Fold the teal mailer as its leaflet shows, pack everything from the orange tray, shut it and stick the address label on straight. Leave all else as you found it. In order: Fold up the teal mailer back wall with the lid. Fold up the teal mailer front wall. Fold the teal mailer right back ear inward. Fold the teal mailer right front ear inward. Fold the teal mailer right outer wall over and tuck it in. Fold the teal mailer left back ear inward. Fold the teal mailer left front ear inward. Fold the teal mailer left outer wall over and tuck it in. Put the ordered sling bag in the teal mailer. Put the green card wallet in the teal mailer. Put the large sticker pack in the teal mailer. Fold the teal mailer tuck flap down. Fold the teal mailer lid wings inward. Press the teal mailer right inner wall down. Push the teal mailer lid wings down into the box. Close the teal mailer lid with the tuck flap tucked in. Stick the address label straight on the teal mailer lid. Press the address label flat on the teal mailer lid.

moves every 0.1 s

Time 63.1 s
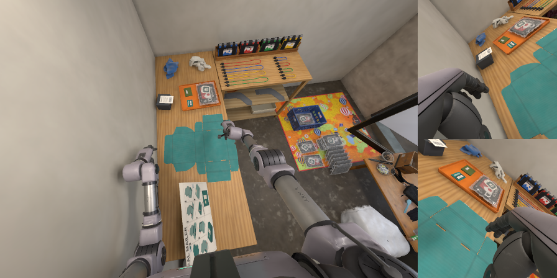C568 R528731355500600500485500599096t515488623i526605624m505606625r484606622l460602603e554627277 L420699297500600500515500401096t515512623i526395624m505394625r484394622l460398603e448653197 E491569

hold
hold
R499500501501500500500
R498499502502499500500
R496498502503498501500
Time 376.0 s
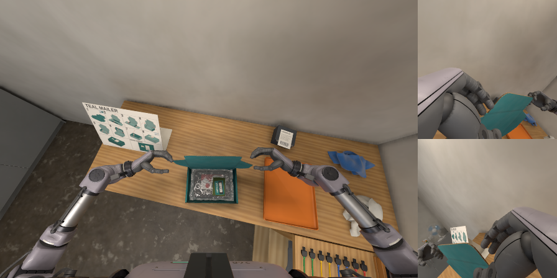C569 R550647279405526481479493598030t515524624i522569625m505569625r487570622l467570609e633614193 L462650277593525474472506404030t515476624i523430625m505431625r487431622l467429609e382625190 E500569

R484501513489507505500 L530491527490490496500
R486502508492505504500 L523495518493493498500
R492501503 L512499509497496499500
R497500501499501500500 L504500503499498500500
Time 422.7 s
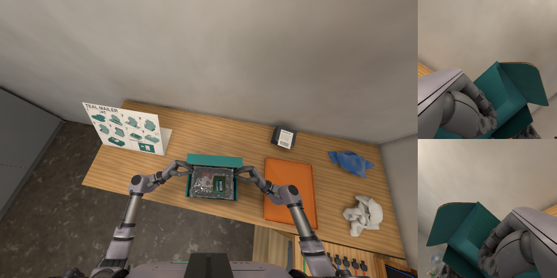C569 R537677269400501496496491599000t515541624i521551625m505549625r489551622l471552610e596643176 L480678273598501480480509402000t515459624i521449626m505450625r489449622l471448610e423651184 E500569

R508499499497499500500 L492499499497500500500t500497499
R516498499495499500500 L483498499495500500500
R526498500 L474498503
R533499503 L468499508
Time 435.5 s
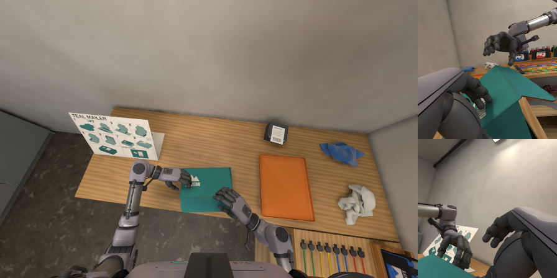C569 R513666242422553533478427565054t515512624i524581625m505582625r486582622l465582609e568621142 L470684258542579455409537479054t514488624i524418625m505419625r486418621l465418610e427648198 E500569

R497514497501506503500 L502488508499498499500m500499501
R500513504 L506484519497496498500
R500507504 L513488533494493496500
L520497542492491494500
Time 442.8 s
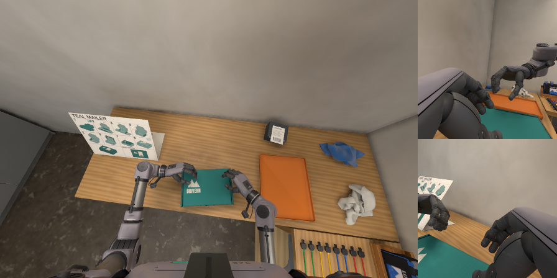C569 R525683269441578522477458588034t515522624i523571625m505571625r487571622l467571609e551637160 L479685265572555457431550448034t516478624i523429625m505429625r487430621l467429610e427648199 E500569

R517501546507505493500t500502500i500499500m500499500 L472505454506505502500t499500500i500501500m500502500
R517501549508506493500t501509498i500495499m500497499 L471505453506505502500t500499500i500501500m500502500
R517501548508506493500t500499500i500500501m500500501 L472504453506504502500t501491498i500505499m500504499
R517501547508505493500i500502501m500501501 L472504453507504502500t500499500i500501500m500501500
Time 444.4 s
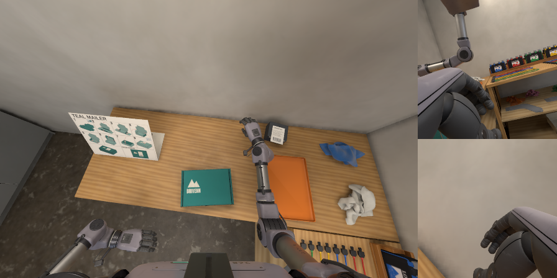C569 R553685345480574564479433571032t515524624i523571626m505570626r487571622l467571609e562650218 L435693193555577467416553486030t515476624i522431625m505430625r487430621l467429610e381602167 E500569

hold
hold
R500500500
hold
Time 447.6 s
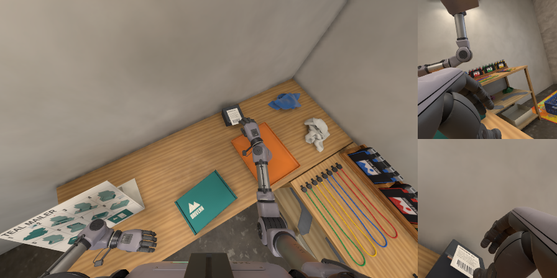C569 R550687344479572566478431569032t515524624i523571626m505570626r487571622l467571609e561651217 L433694191555577467416553485030t515476624i522431625m505430625r487430621l467429610e380603165 E500569

R499517503507500502500
R499516503506499502500
R499516503506499502500
R499516503506499502500
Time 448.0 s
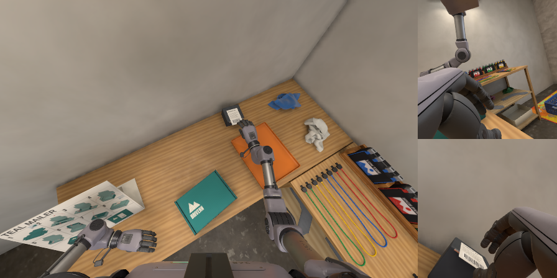C569 R549694346477566571479425563032t515524624i523571626m505570626r487571622l467571609e568650221 L434694191555577467416553485030t515476624i522431625m505430625r487430621l467429610e380603165 E500569

R498518508507499503500
R498519514508500503500
R497511519506501502500
R496504519503500501500
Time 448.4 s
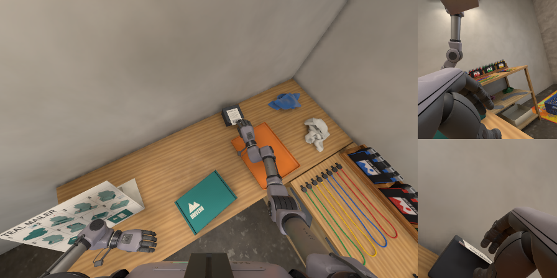C569 R548700352476557578483418555032t515524624i523571626m505570626r487571622l467571609e571645236 L434694191555577467416553485030t515476624i522431625m505430625r487430621l467429610e380603165 E500569

R494501517
R495501516
R496501510
hold
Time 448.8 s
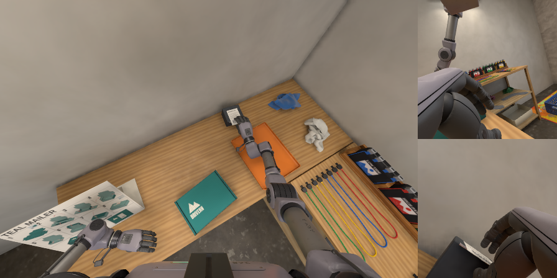C569 R546700358475557578482418554032t515524624i523571626m505570626r487571622l467571609e569640247 L434694191555577467416553485030t515476624i522431625m505430625r487430621l467429610e380603165 E500569

hold
hold
Rt500501500i500497499m500498499r500499500l500499500
Rt500504500i499494499m500494499r500495500l501496500
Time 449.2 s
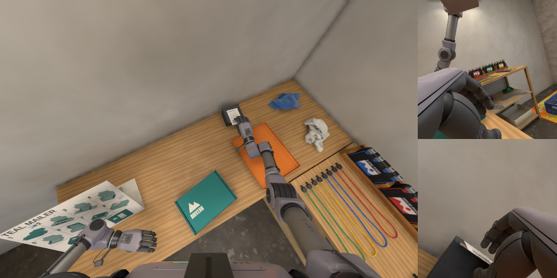C569 R546700357475557578482418554030t515524624i522569625m505569625r487570622l467571609e569640247 L434694191555577467416553485030t515476624i522431625m505430625r487430621l467429610e380603165 E500569

Rl501495500
Rt500504500i500496500m500495500r500495500l501495500
Rt500503500i500497500m500496500r500495500l501495500
Rt500503500i500497500m500496500r500495500l501495500
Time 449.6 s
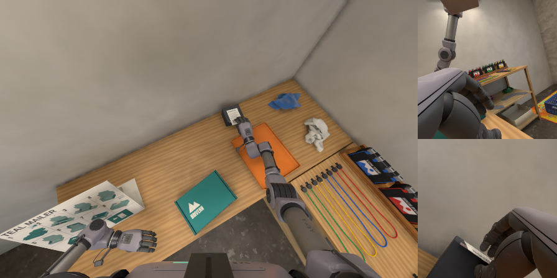C569 R546701357475557578482418555019t515529624i522563625m505562625r488563622l468564609e569640247 L434694191555577467416553485030t515476624i522431625m505430625r487430621l467429610e380603165 E500569

Rt500504500i500496500m500496500r500495500l501495500
Rt500504500m500496500r500495500l501495500
Rt500504500i500496500m500496500r500495500l501495500
Rt500504500i500496500m500496500r500494500l501495500
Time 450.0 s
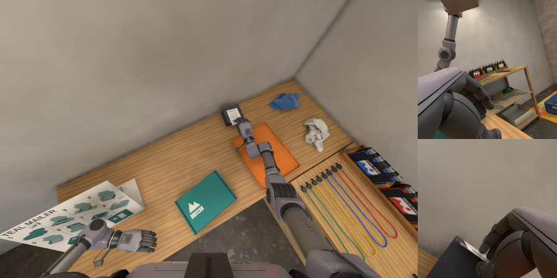C569 R546701357475557578482418555009t515534624i521559625m505557625r488557622l470558609e569640247 L434694191555577467416553485030t515476624i522431625m505430625r487430621l467429610e380603165 E500569

Rt500504500i500496500m500495500r501494500l501495500
Rt500504500i500496500m500495500l501495500
Rt500504500i500496500m500501500
Rt500499500i500496500m500501500
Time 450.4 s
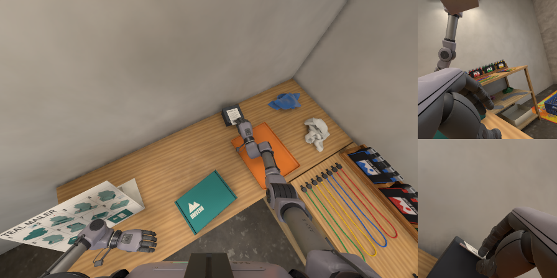C569 R546701357475557578482418554004t515536625i521555625m505556626r489552622l471552610e569640247 L434694191555577467416553485030t515476624i522431625m505430625r487430621l467429610e380603165 E500569

R500501501t500503499i500499500m500498499r500498499l500498500
Rt501509497i500497498m500496499
Rt501515495i500495497m500495498r500498499
Rt502516495i500494497m500495498r500498499
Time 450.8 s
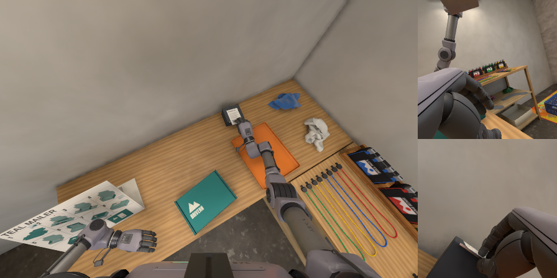C569 R546700357475557578482418554001t515539623i521554625m505555625r489552622l471551610e569640248 L434694191555577467416553485030t515476624i522431625m505430625r487430621l467429610e380603165 E500569

Rt502513496m500494498r500497499
Rt501510497i499493498
Rm500493497r500496498
hold
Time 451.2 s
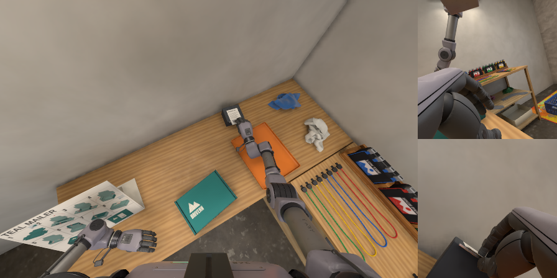C569 R546700357475557578482418554000t515539624i521553625m505555626r489552622l471551610e569640247 L434694191555577467416553485030t515476624i522431625m505430625r487430621l467429610e380603165 E500569

Rm500494497
hold
hold
hold
Rr500498499
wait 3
R500502500
R502498495
R504493489
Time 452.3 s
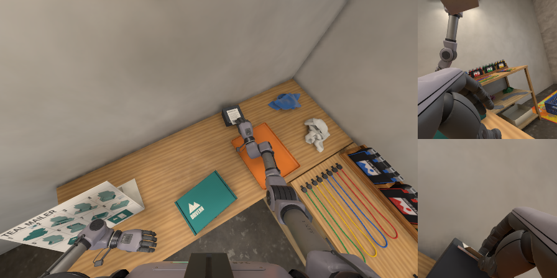C569 R546699357475557578482418554000t515541623i521553625m505553625r489552621l471551610e570641245 L433694191555577467416553485030t515476624i522431625m505430625r487430621l467429610e380603165 E500569

R505490483
R506486480
R504478483498500500500t502510497i499493497m500496499r500499500l500499500
R504472483497500499500
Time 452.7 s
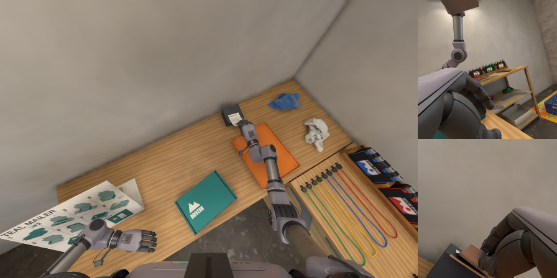C569 R549692349475559576482419556000t515541623i521553625m505552625r489550621l471550610e571647228 L434694191555577467416553485030t515476624i522431625m505430625r487430621l467429610e380603165 E500569

R505471484497500499500
R504471486497500499500i499493497m500495497l500499500
R504472489497501499500
R504471489496501499500
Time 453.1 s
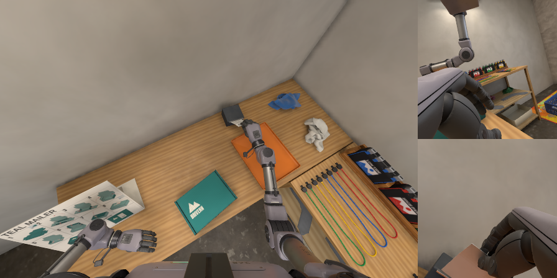C569 R551680343476563573481423560000t515541624i521552625m505552625r489550621l472549610e567651215 L433694191555577467416553485030t515476624i522431625m505430625r487430621l467429610e380603165 E500569

R504467487495500498500
R504467486495501498500
R504472488496501499500
R503480491497500499500
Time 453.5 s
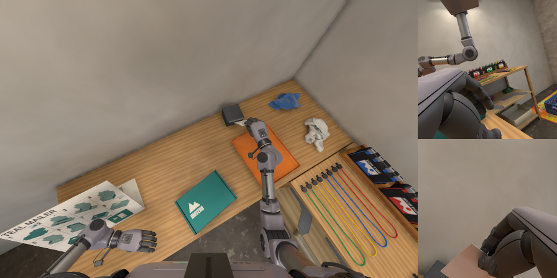C569 R553666337478569569479427565000t515541624i521552625m505552624r489550621l472549610e562651208 L433694191555577467416553485030t515476624i522431625m505430625r487430621l467429610e380603165 E500569

R502491496
hold
hold
hold
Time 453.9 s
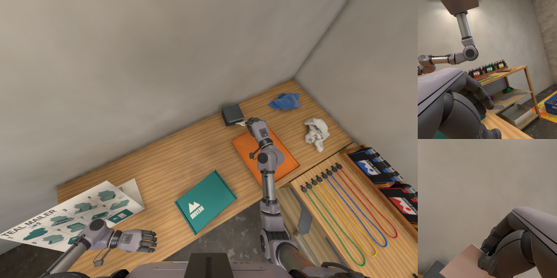C569 R553665336478569569479428566000t515541624i521552625m505552624r489550621l472549610e562651207 L434694191555577467416553485030t515476624i522431625m505430625r487430621l467429610e380603165 E500569

B496503500
B488508500
B477515500
B468521501
